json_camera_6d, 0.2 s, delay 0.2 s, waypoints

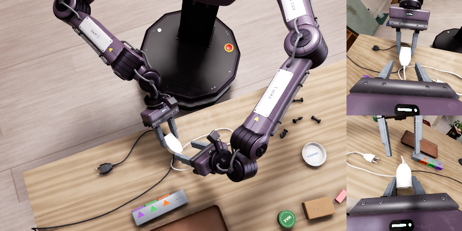R -13 74 1197, 28 87 41, -70 48 -53, 41. L 41 106 1147, -65 -14 75, 71 -48 52, 60. Camera 1236, 4 -28 -96
{"right": {"position": [-0.013, 0.074, 1.197], "rotation": [0.652, 0.136, -0.746, -0.703, 0.476, -0.528], "gripper": 0.041}, "left": {"position": [0.041, 0.106, 1.147], "rotation": [-0.282, -0.868, -0.410, 0.705, -0.477, 0.525], "gripper": 0.060}}

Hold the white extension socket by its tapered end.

{"right": {"position": [-0.014, 0.073, 1.197], "rotation": [0.652, 0.135, -0.746, -0.703, 0.476, -0.529], "gripper": 0.032}, "left": {"position": [0.036, 0.106, 1.155], "rotation": [-0.282, -0.867, -0.410, 0.705, -0.477, 0.525], "gripper": 0.060}}
